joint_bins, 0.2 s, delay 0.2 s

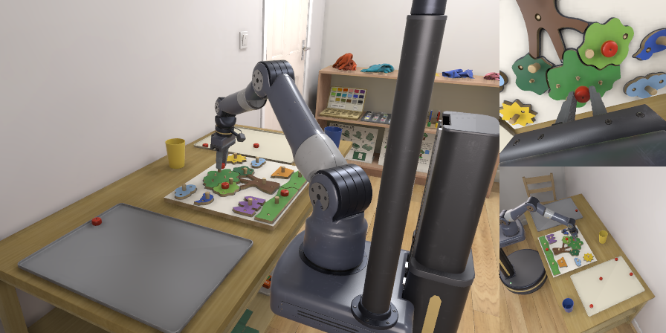R joints 37 61 50 5 65 -39, 574 -361 908, 12 1 -99, 0 100 1, 27. Torso joints 514. Base. Camera -74 774 1449, 39 -83 -39, -90 -43 1

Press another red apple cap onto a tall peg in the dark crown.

138 141 108 127 135 121 0 128 128 128 128
